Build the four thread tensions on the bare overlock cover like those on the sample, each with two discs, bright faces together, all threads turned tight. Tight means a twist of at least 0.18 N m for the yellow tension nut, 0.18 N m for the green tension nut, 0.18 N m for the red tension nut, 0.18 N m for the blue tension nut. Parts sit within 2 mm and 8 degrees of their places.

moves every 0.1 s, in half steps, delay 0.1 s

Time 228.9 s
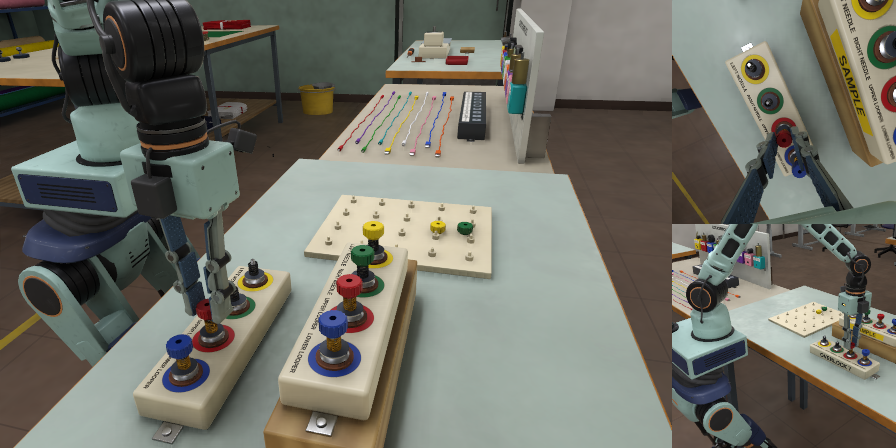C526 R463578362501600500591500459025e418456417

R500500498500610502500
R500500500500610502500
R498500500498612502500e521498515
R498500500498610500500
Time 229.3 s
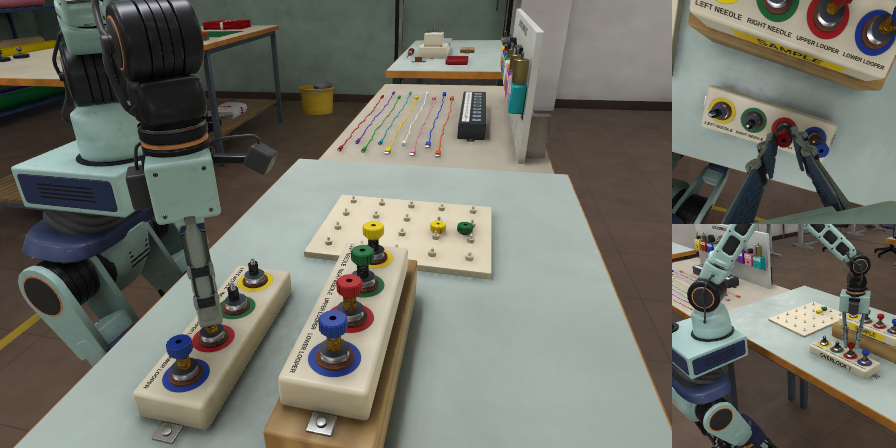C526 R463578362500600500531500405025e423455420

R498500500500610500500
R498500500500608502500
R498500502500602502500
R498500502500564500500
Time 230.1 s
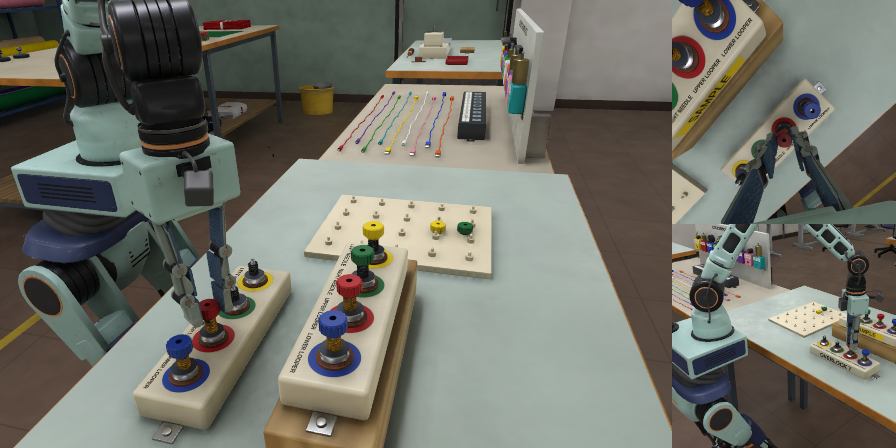C526 R463578362500600499427500432025e430455424

R498502502500484502509
R500502500500448500500
R500500500500410500500e475500484
R500500500500394500500
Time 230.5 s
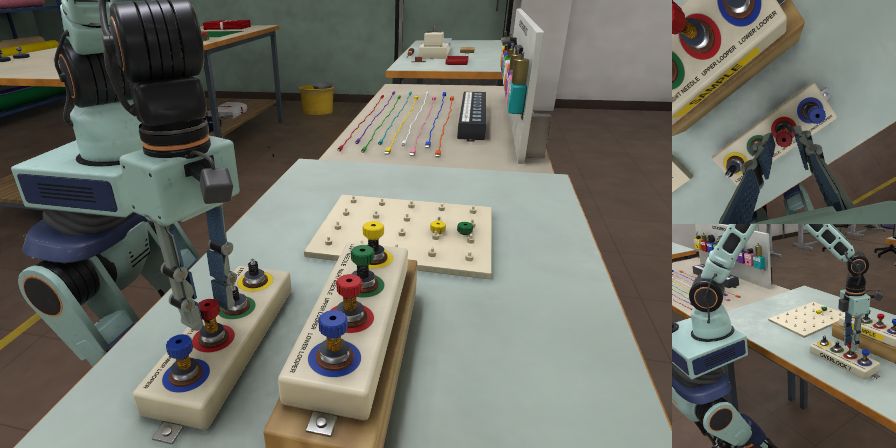C526 R462578362500600499449499414034e429455424

R500500500500392500500
R502500500502392500500
R500500500502390500500
R500500500500392500500e473502483
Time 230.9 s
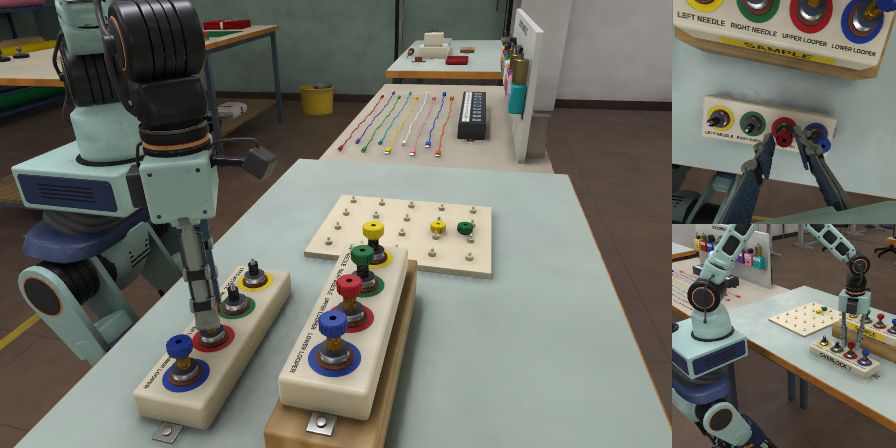C526 R463578362500600500528500404034e424455420

R500500500500392500500
R500500498500392500500
R500500500500394498500
R500500500500394500500
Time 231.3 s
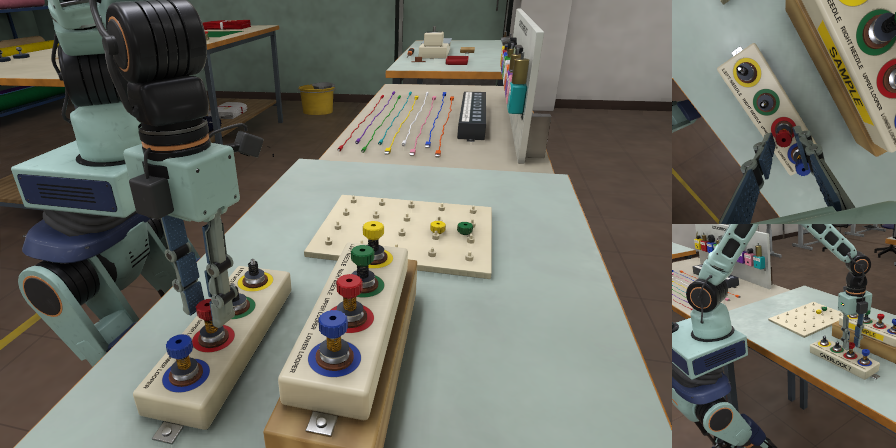C526 R463578362500600500590500456034e418456417

R500500500500392500500e472506481
R500500500500392500500
R498500500500390500500
R500500500500392500500
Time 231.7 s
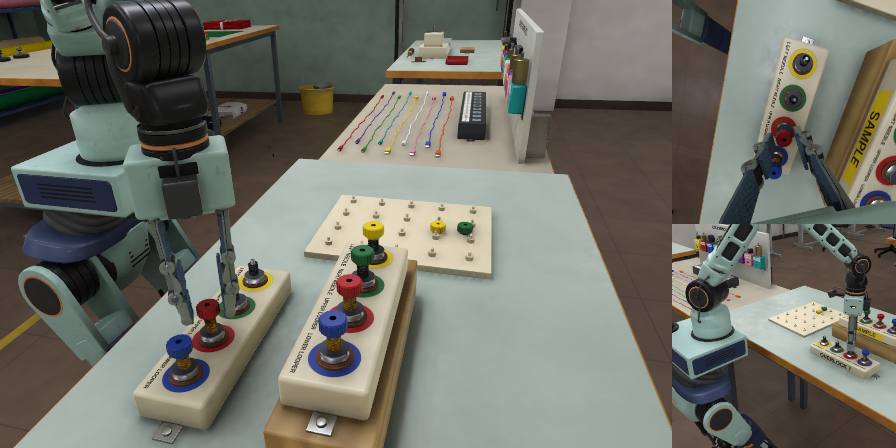C526 R462578362500600500593500537034e413457413

R500500500500394500500
R500500500500392500500e469514477
R500500500500392500500
R500500498500392500500
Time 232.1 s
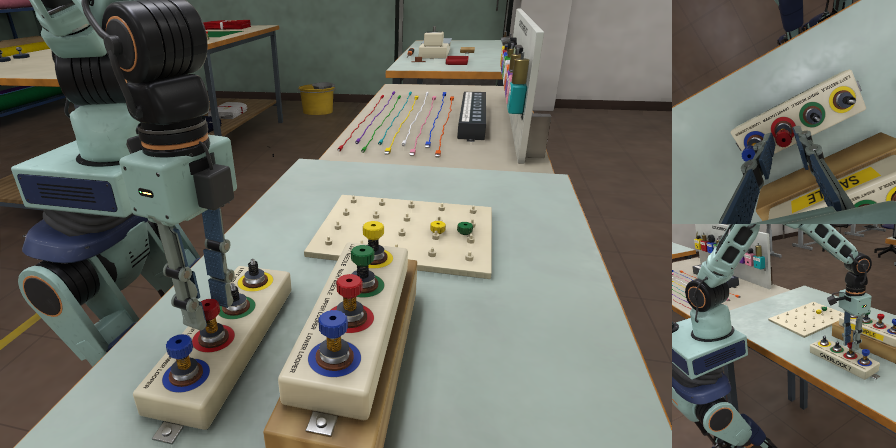C526 R463578362500600500536500593034e407459409

R500500500500392500500
R500500500500392500500e469518477
R500500500500394500500
R500500500500392500500
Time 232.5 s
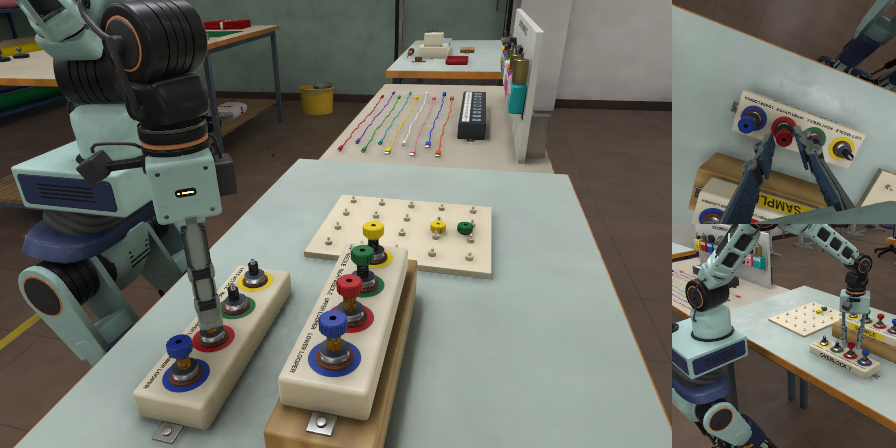C526 R462578362500600500456500590034e401462405

R500500500500392500500
R500500500500392500500e469526475
R500500500500392500500
R500500498500392500500
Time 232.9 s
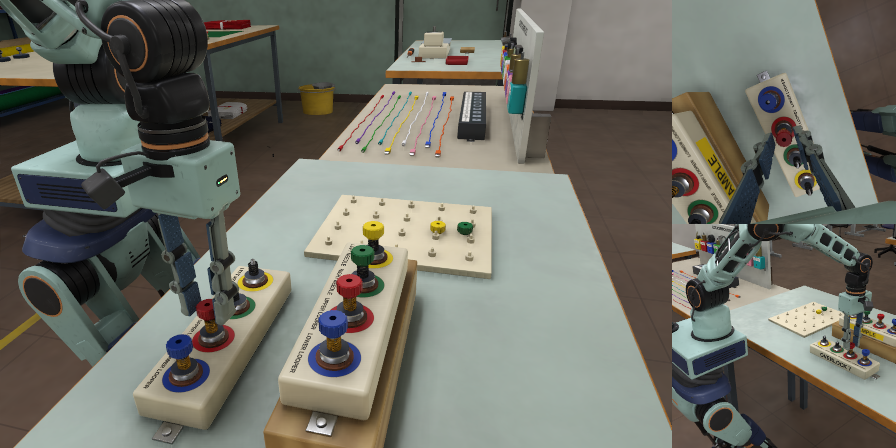C526 R463578362500600500404500528034e394467400

R500500500500400500488e471528477
R500500500500434500500
R498502500500480500500
R500502500500538500500
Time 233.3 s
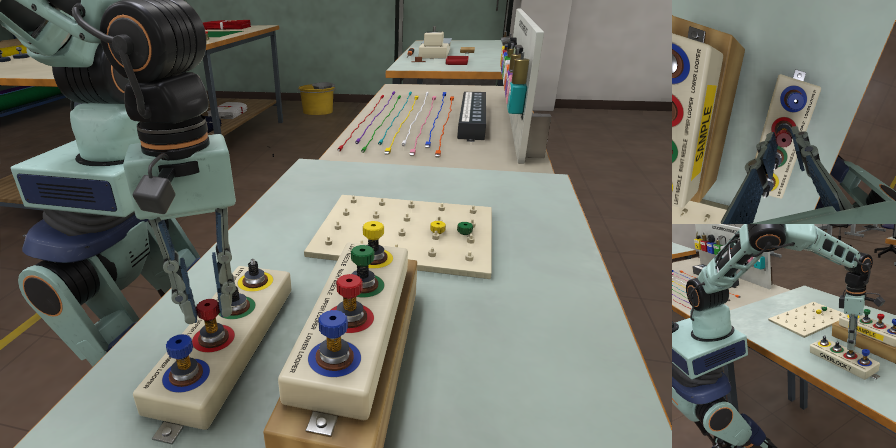C526 R463578362500600500405500469025e389473395

R498502500500586500500
R500502500500608500496
R500502500500610500500e529476523
R500502500500610502500
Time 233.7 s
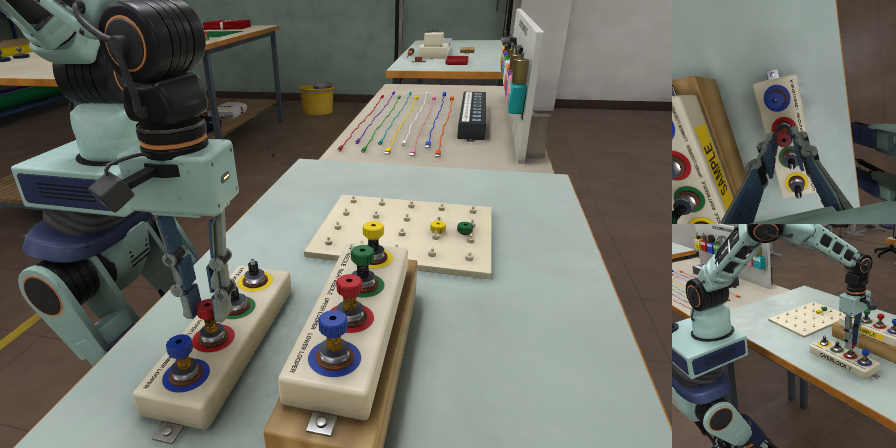C526 R462578362500600500405500531025e393468399

R500502500500610502500
R500500500500610500500
R500500500500610500500e528482519
R502500500500610500500
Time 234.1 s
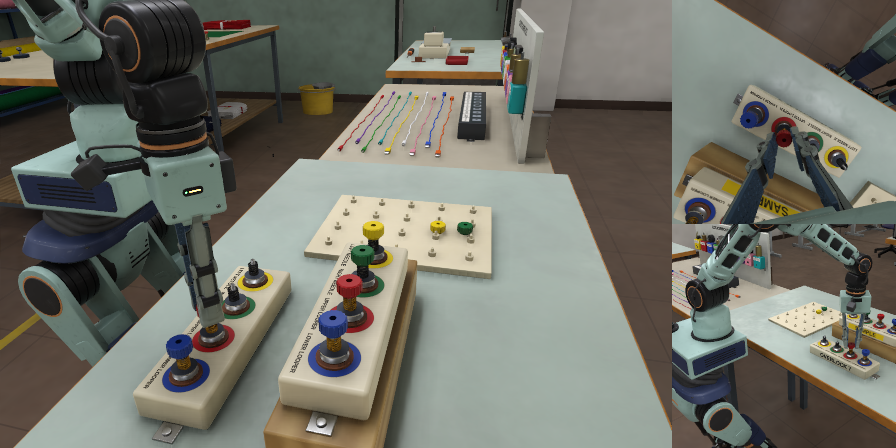C526 R462578362500600500460500592025e400463404

R502500500500610500500
R502500500500608500500
R502500500500608500500e527490515
R502500500500608500500
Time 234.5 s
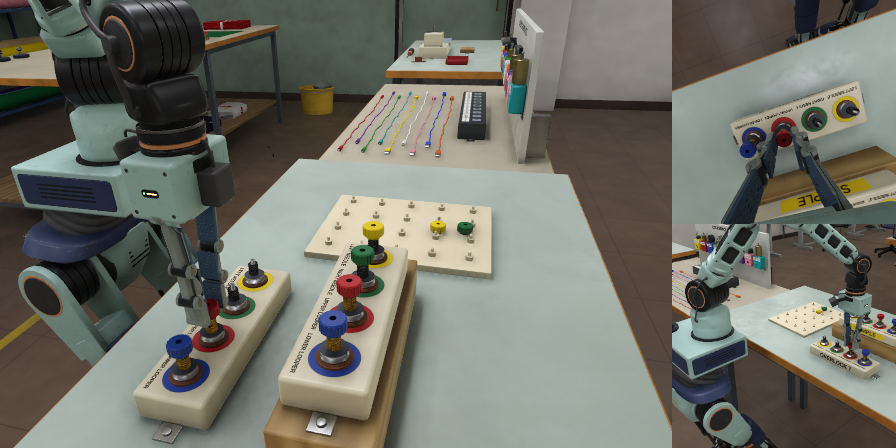C526 R462578362500600500541500591025e406459409

R502500500500610500500
R502500500500612500500
R502500500500608500500
R502500500500608500500e521496513
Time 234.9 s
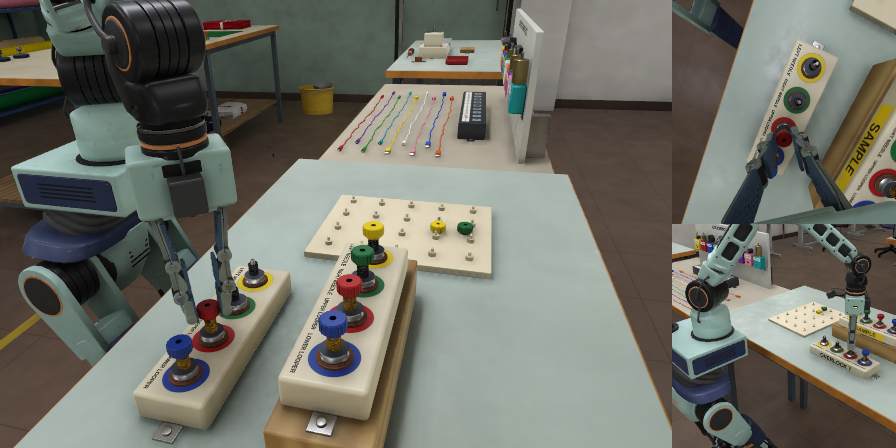C526 R462578362500600500595500530025e412457413

R500502498500608500500
R500500498500610500500
R500500500500608500500
R500502500500608500500
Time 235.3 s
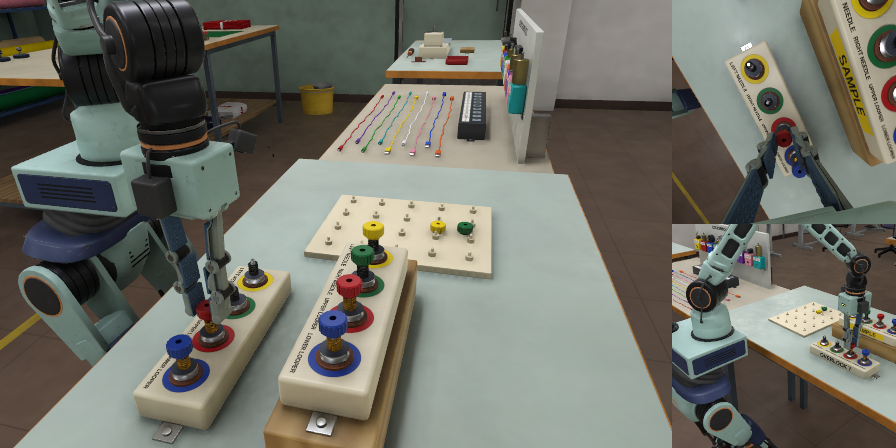C526 R462578362501600500586500449025e417456416

R500502500500610502500
R500502500500610502500e521498513
R500500500500610500500
R498500500500610500500
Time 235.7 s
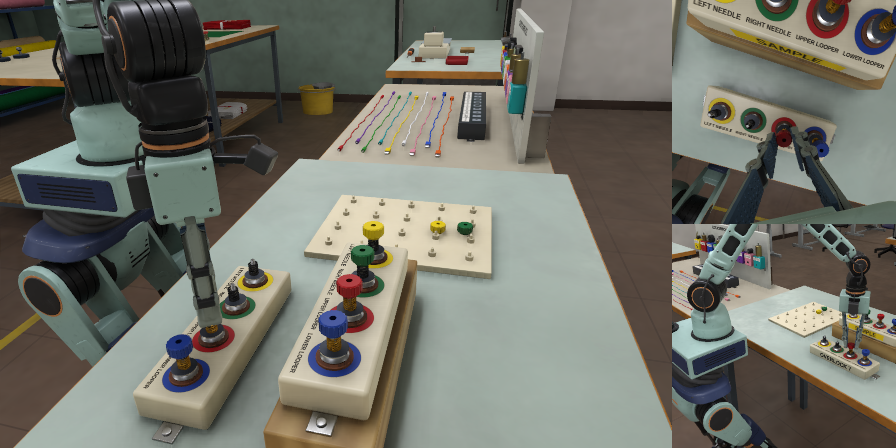C526 R463578362500600500520500402025e423455420

R498500500500610502500
R498500500500610502500
R498500502500602500500e518502511
R500500502500562500500
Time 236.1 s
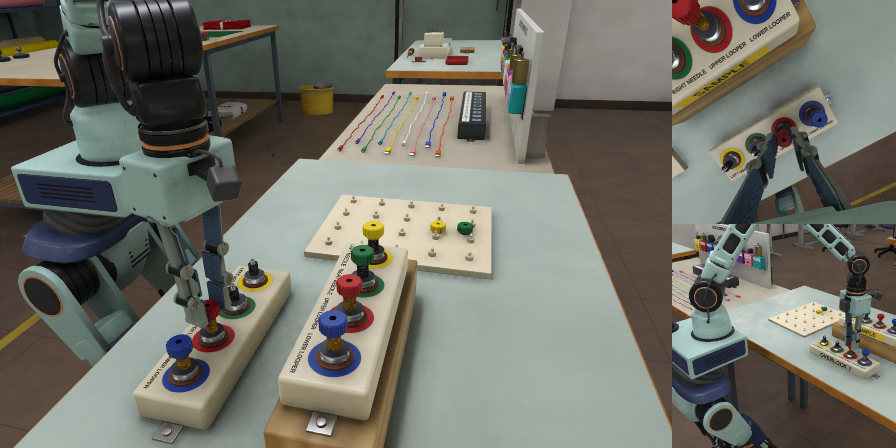C526 R463578362500600500449500414025e428455423

hold
hold
hold
R500502502500496502510
R500502502500486500509
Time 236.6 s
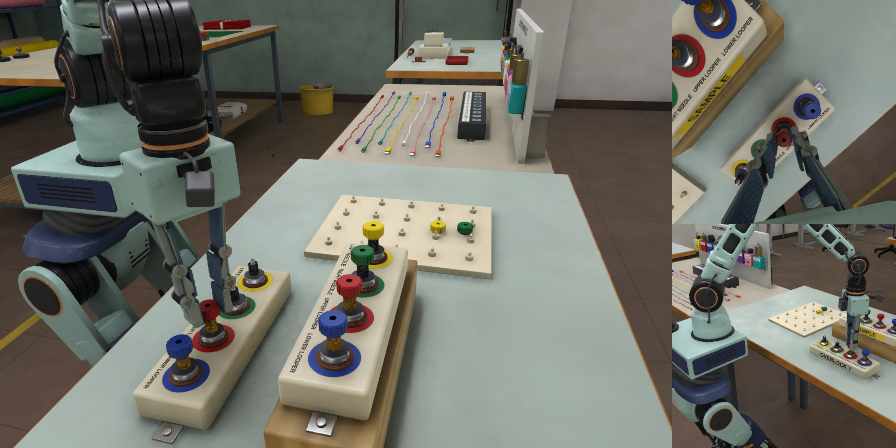C526 R463578362500600500427500431025e429456424

R500502500500448500500
R498500498500410500500
R498500498500394500500
R500500500500394500500
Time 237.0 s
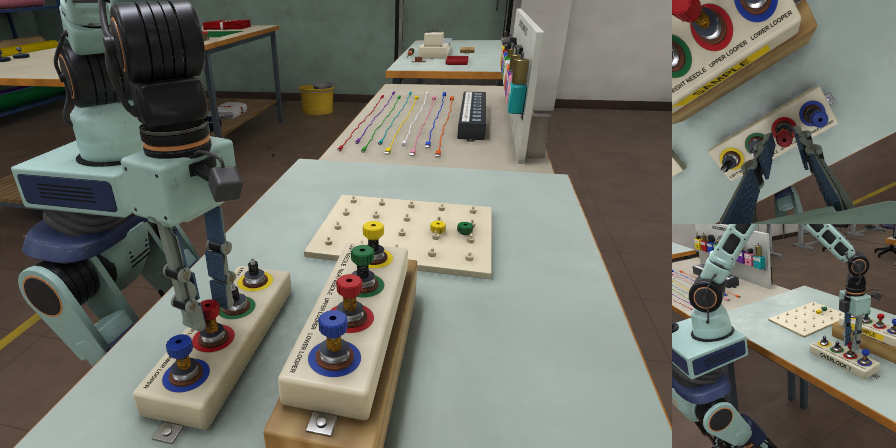C526 R462579362500600500459500409034e427456423

R500500500500394500500e473500483
R500500500500392500500
R500500500500394500500
R502500500500392500500
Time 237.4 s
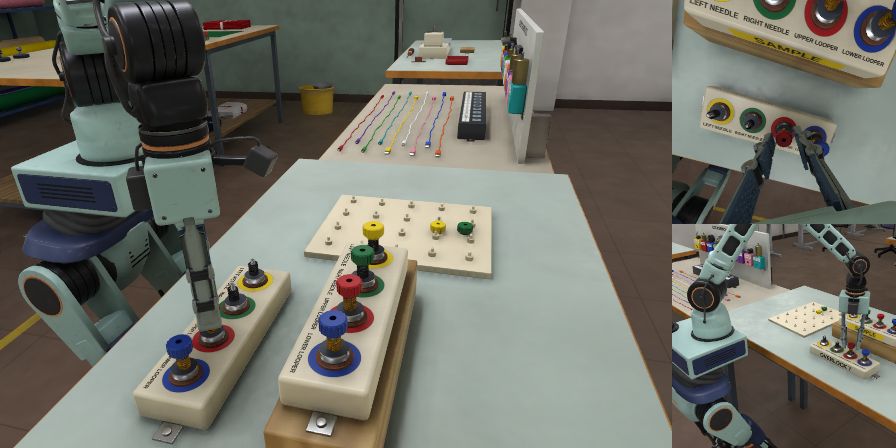C526 R462579362500600499538499408034e422455419

R500500500502390500500
R500500500502394500500e472506481
R500500500500392500500
R500500500500390500500
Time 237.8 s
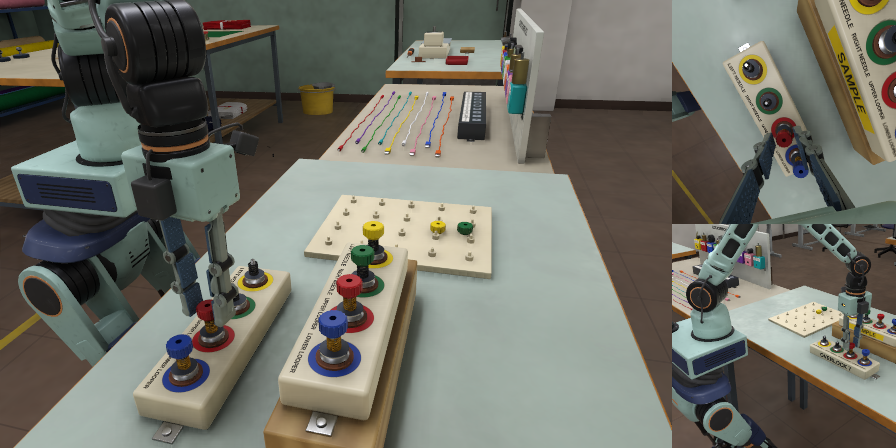C526 R463579362500600500594500465034e417456416

R500500500500392500500
R500500500500392500500e470508479
R500500500500394500500
R500500498500392500500
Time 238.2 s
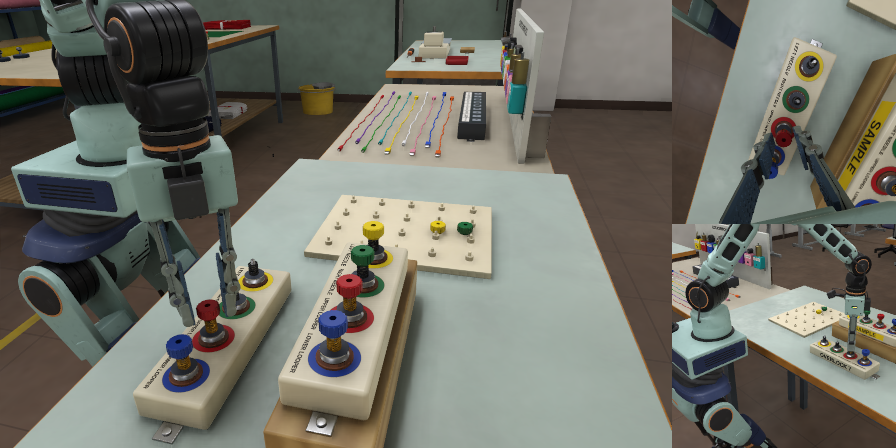C526 R463579362500600500589500546034e411458412

R500500500500392500500
R500500500500390500500
R500500500502392500500e469516477
R500500500500392500500
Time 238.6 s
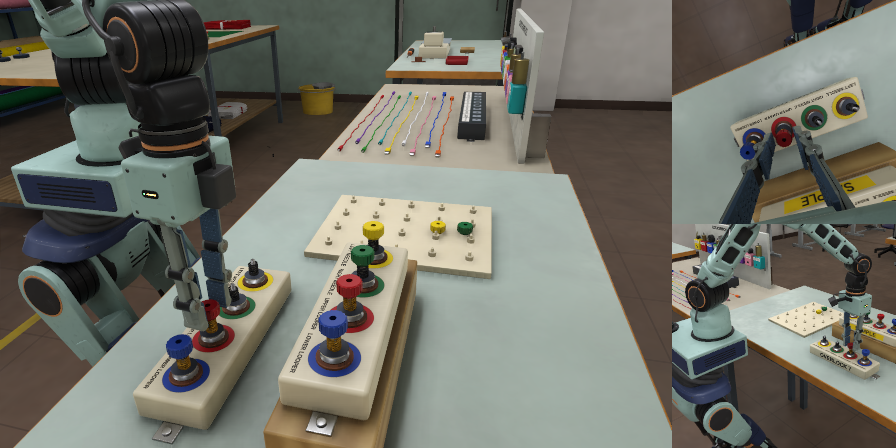C526 R462579362500600500526500596034e406460408

R498500500500392500500
R500500500500390500500e467520475
R500500500500390500500
R500500498500392500500
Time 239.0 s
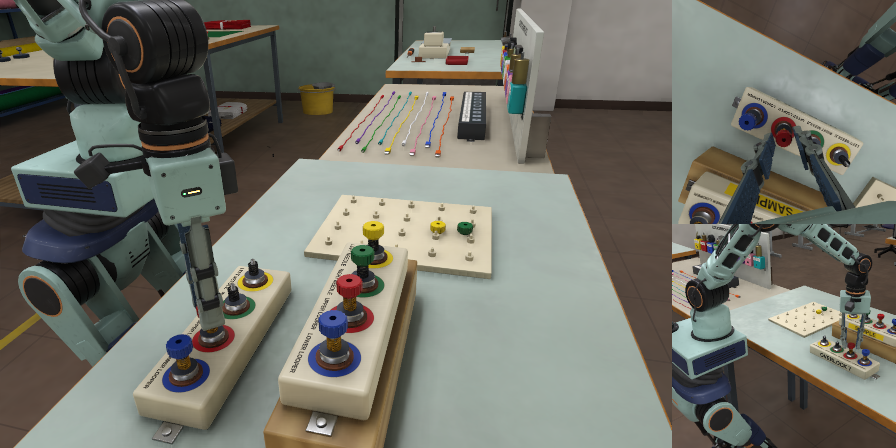C526 R462579362500600500447500585034e399464403

R500500500500394500500
R500500500500392500500e469528475
R500500500500394500500
R500500500500400500488
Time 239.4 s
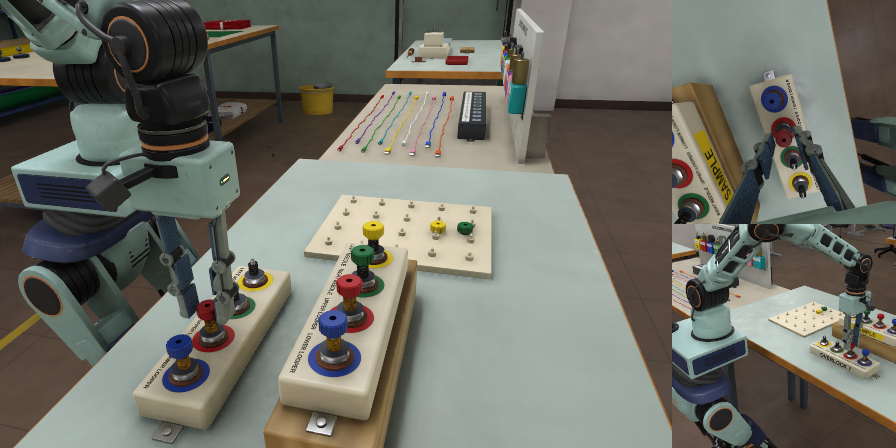C526 R462578362499600500402499518034e393469398

R500500500500434500500
R500502500500478500500
R500502500500538500500e505494505
R498502500500588500500
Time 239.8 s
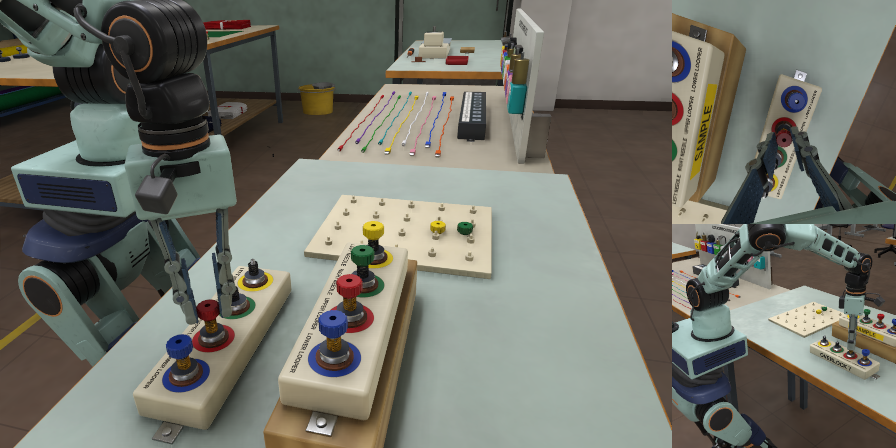C526 R463578362500600500405500469025e389472395

R498502500500608500500
R500502500500608500500
R500502500500610500500e530476521
R500502500500610500500
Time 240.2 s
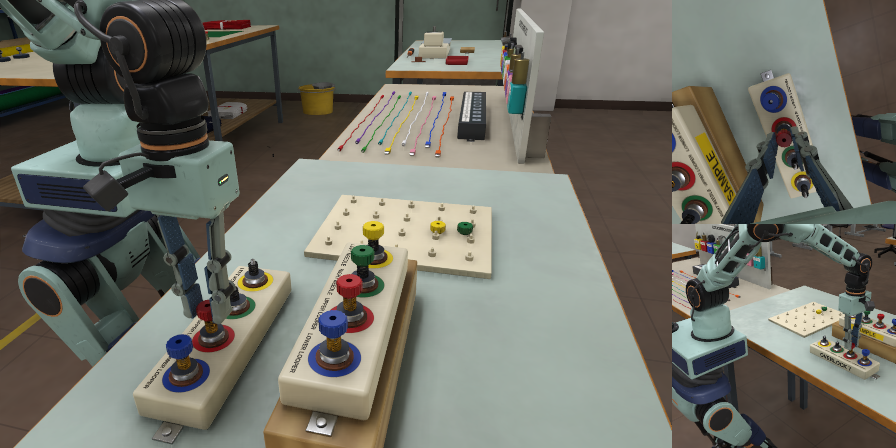C526 R462578362500600500409500541025e395467400

R500502500502612500500
R500502500502610502500
R502502500500610502500e530484521
R502502500500608502500
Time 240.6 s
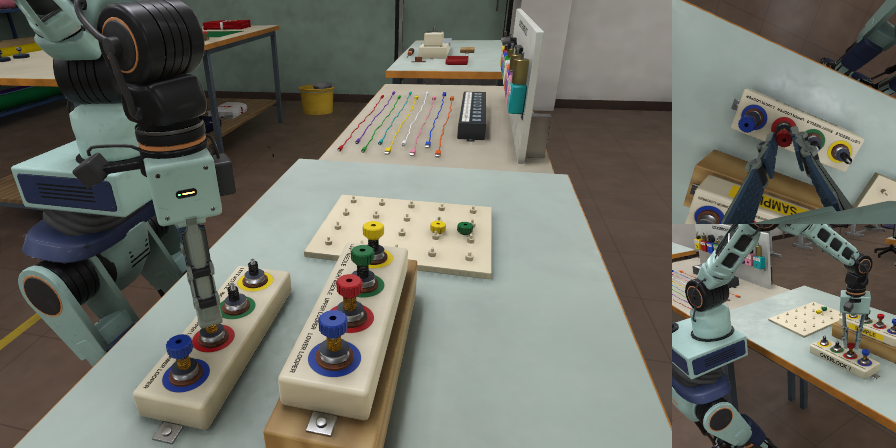C526 R462578362500600501460500592025e401462405

R502500500500610500500
R502500500500608500500
R502500500500608500500e526488518
R502500500500610500500
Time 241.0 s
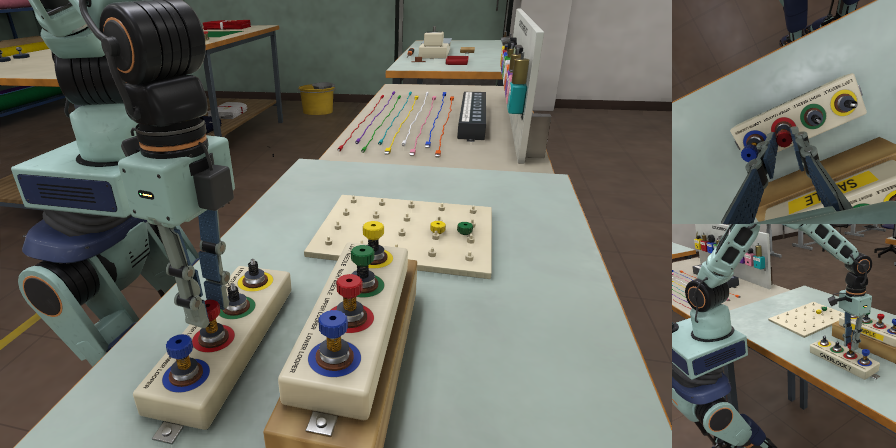C526 R462579362500600501551499586025e408459410

R502500500500610500500
R502500500500608502500
R502500500500610502500e523496514
R500502498500610500500
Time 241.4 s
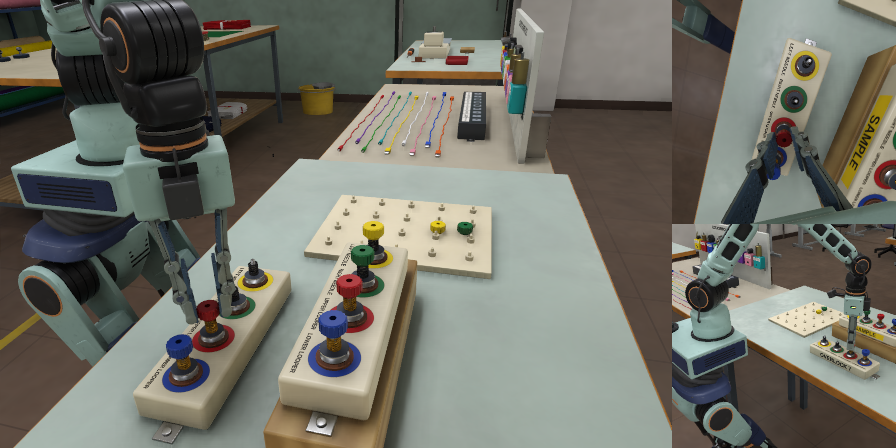C526 R462578362500600501598499521025e414457414

R500502498498610500500
R500500500498610502500
R500500500500612500500
R500500500500608500500e519498513
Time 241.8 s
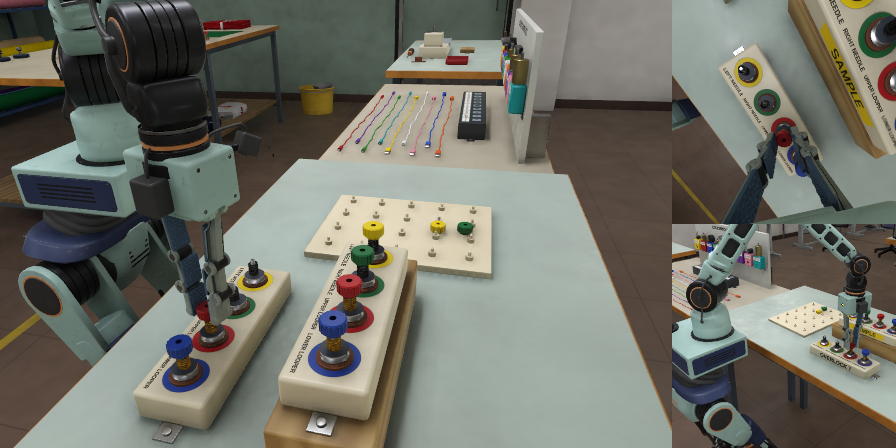C526 R463578362500600500580500441025e419456417

R500500500500608500500
R500500500500610500500
R498500500500608502500
R498500500500608502500
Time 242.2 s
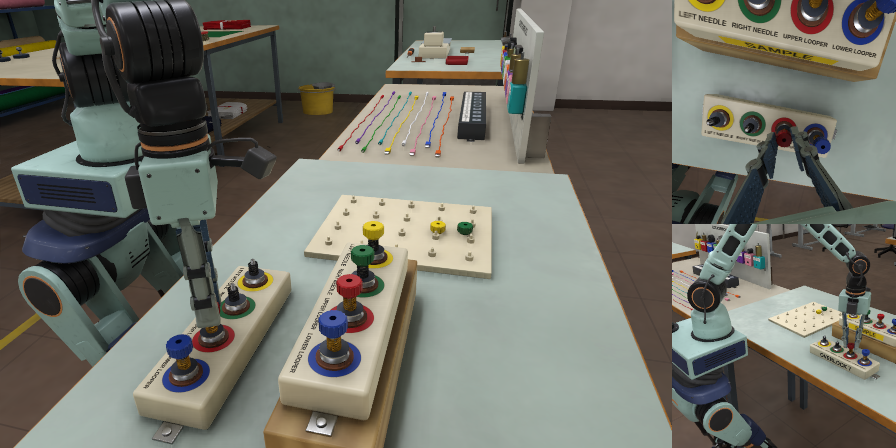C526 R463578362501600500519500402025e424456421

R498500500500608500500e521500513
R498500502500602500500
R498500502500562502500
R500500502500520502500
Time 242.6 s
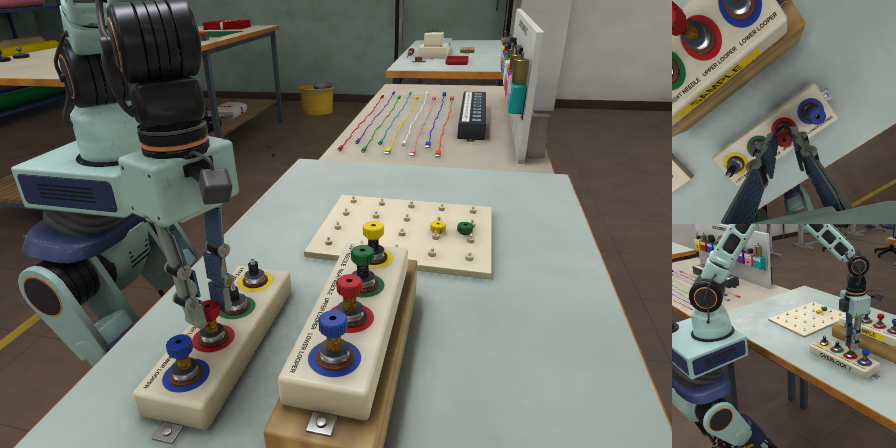C526 R463578362501600500441500419025e429456424

hold
hold
R498502502500496500509
R498502502500484500500
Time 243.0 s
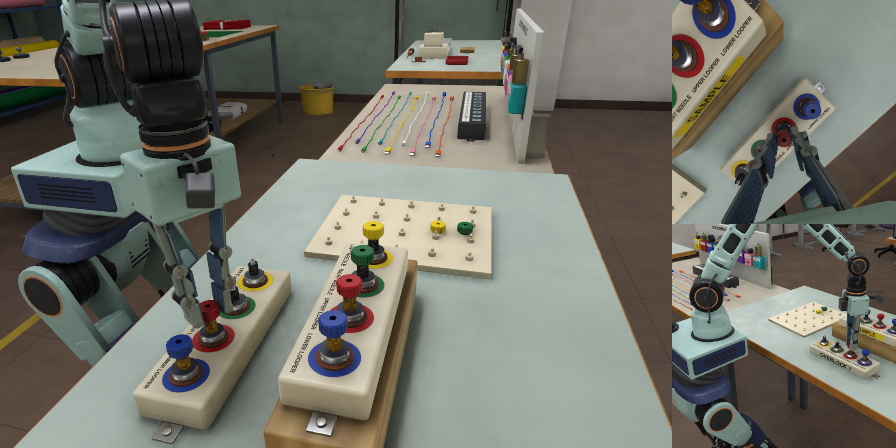C526 R463579362500600500427500431025e430456424

R500502500500448500500
R502500498500410500500
R500500498500394500500e473498483
R500500500500392500500
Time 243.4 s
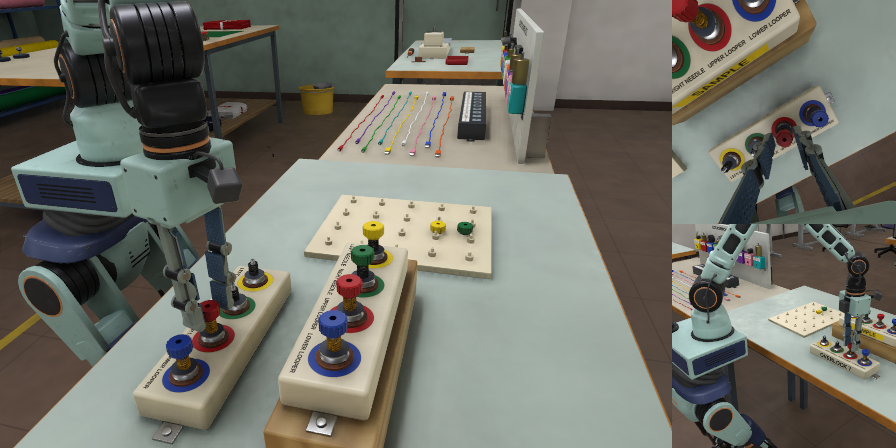C526 R462579362500600500458500409034e428456423

R500500500500392500500
R500500502500392500500
R500500500500392500500
R500500500500392500500e472504481
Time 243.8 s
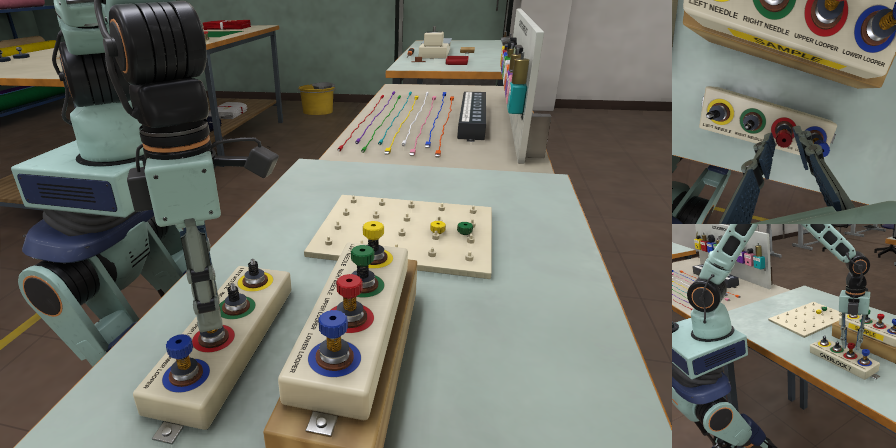C526 R462579362500600500539500408034e423455419

R500500500502392500500
R498500498502394500500
R500500500500392500500
R502500500500392500500
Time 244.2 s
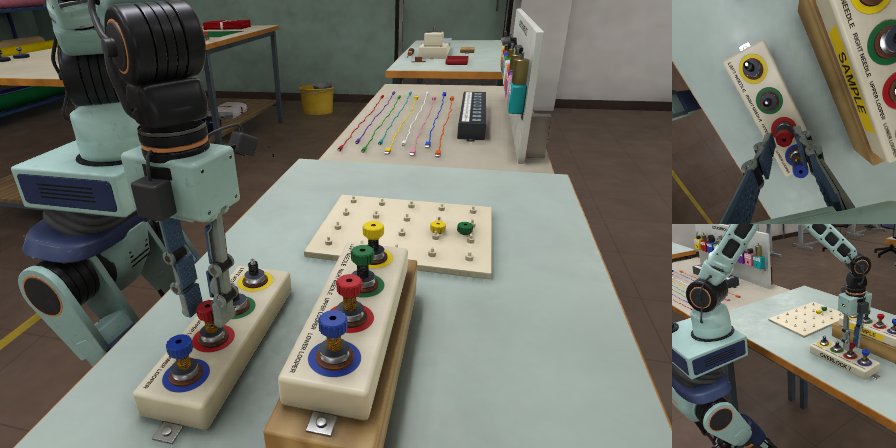C526 R462579362500600500594500466034e417456416

R500500500500392500500e470508481
R500500500500394500500
R500500500500390500500
R500500500500392500500
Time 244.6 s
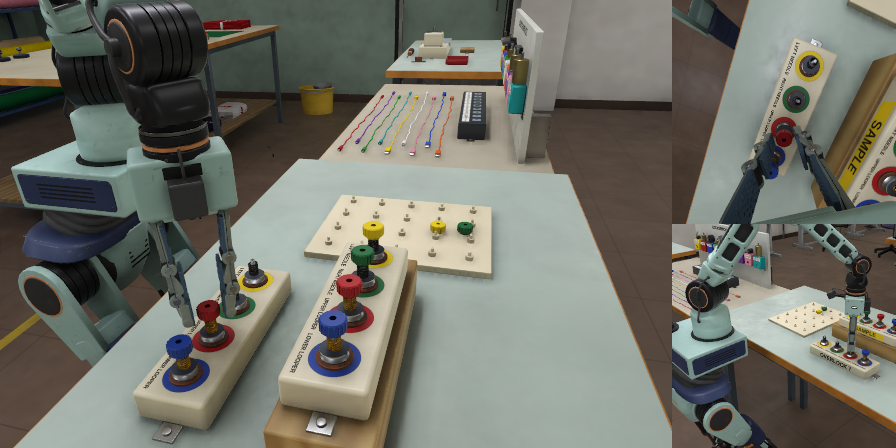C526 R462579362500600500589500546034e411458412

R500500500500392500500
R500500500502392500500e468514477
R500500500502392500500
R500500498500394500500
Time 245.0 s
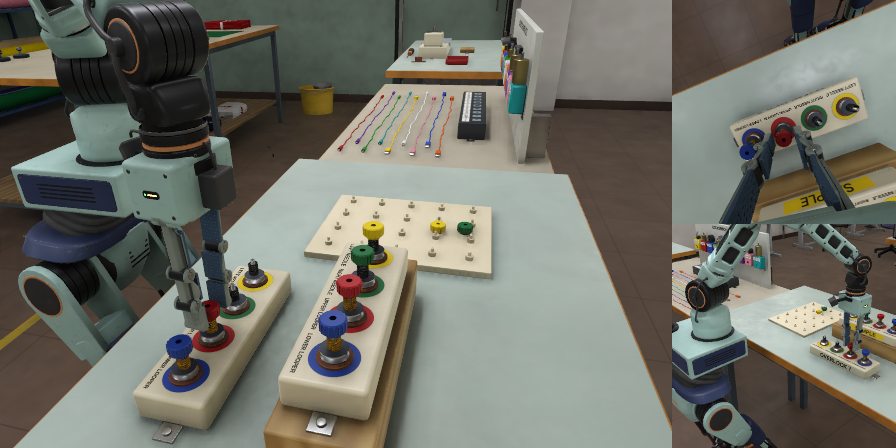C526 R463579362500600500536500593034e406460408

R500500500500390500500
R500500500500390500500e467520475
R498500500500394500500
R500500500500392498500
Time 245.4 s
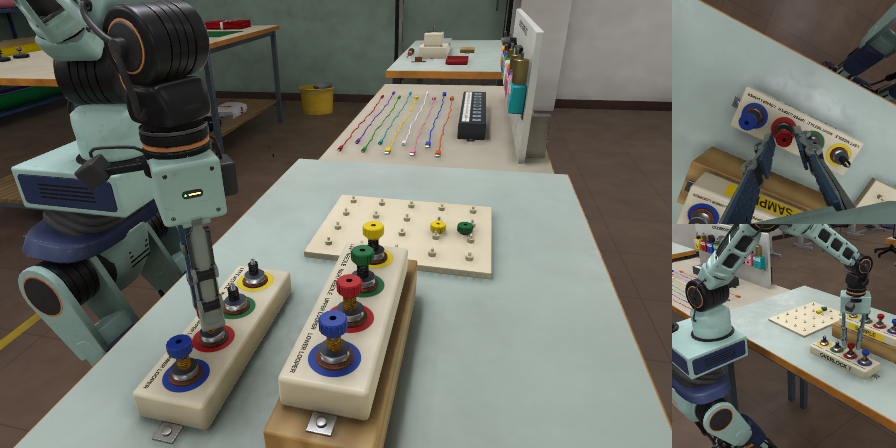C526 R463579362499600500447499585034e399464403

R502500500500392498500
R500500500500394500500e469528475
R498502500500394500500
R498502498500398500466
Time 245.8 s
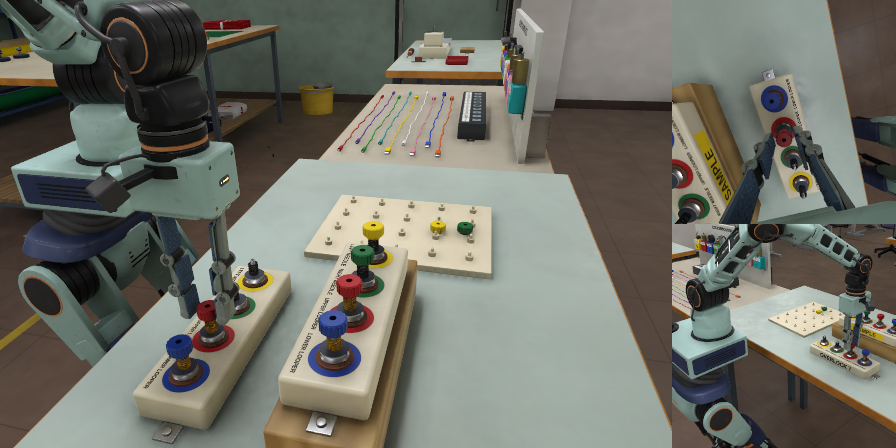C526 R463579362500600500402500518034e393469398

R500500500500434500500
R502500500500472500500
hold
R498500500
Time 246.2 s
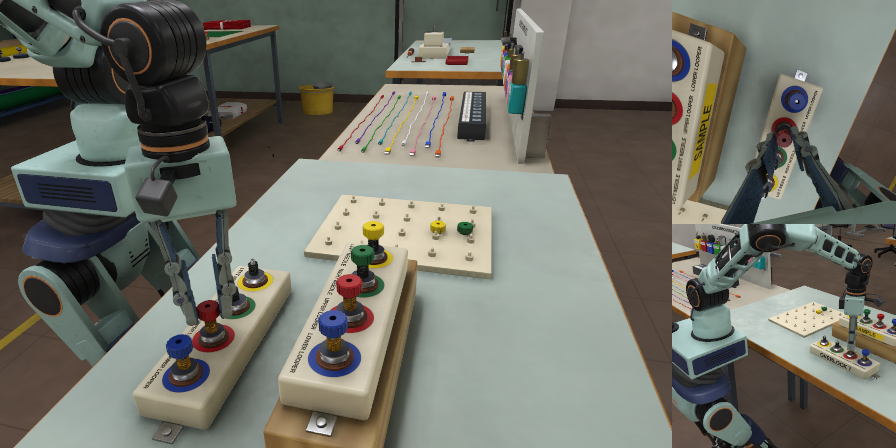C526 R463579362500600500406500467025e389473395

hold
hold
hold
hold
R498500500500546500500e510490508
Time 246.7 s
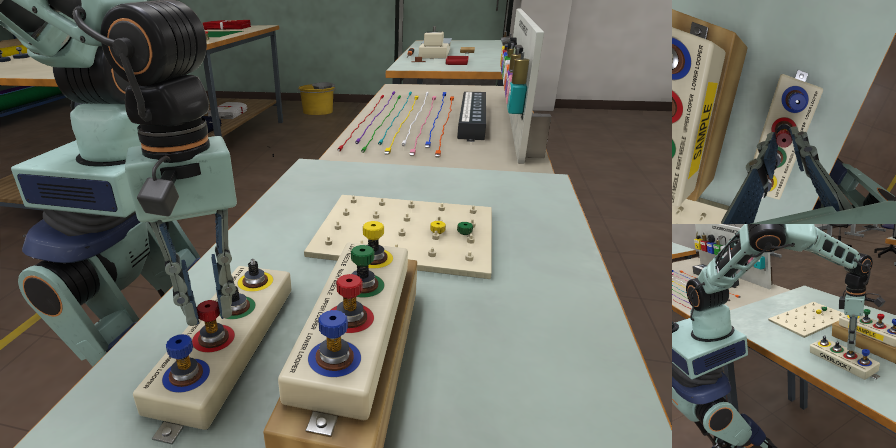C526 R463579362500600500406500467024e389473395

R498500500500592500500
R498500500500608500500
R500500500500610500500e528474521
R500500500500608502500
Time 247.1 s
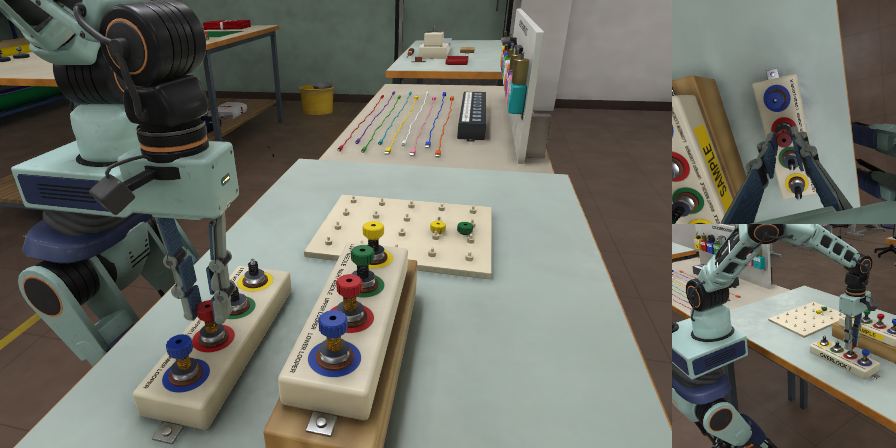C526 R462579362500600500405500531024e393469399

R500500500500606502500
R500500500500608500500
R500500500500608500500e528482519
R502500500500608502500
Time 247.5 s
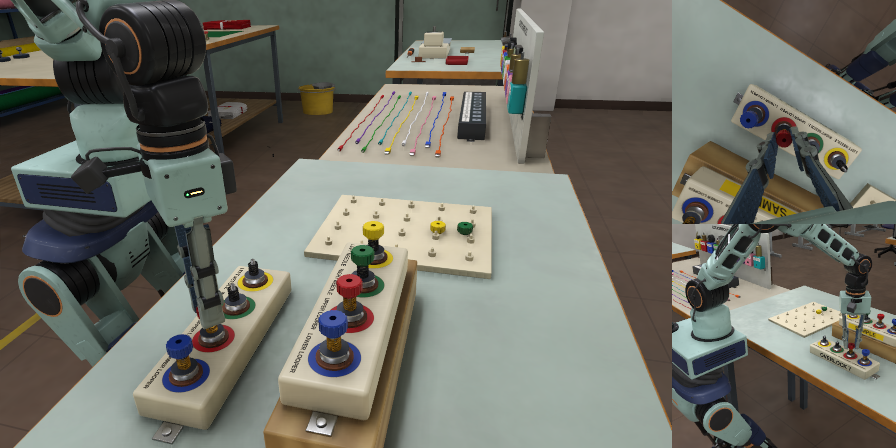C526 R462579362500600500458500591024e399463404

R502500500500608502500
R502500500500608500500
R502500500500608500500
R502500500500610500500e523490516
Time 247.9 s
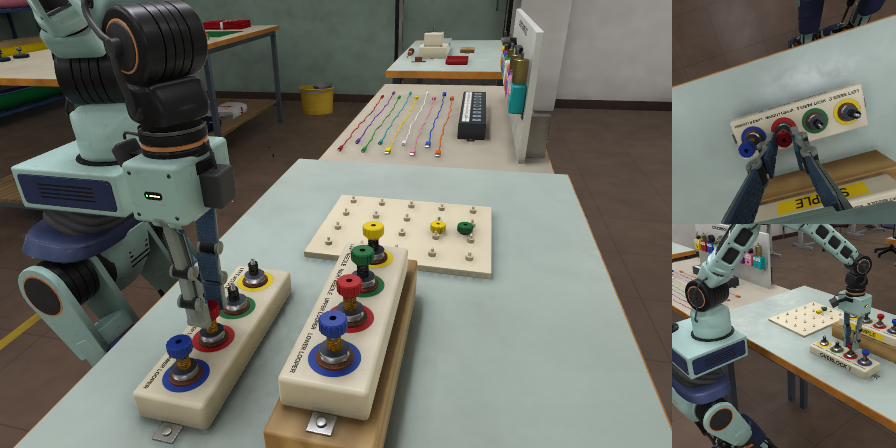C526 R462579362500600500539500592024e406460408

R502500500500606500500
R502500500500608500500
R502500500500608500500
R502500498500608500500
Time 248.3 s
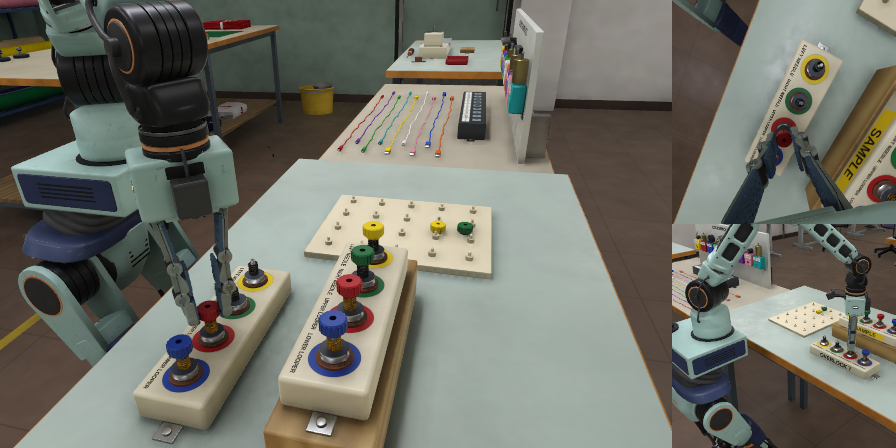C526 R462579362500600500594500534024e412458412

R500500498500602500500
R500500498500576500500e510496508
R500500498500546500500
R500500498500532500500
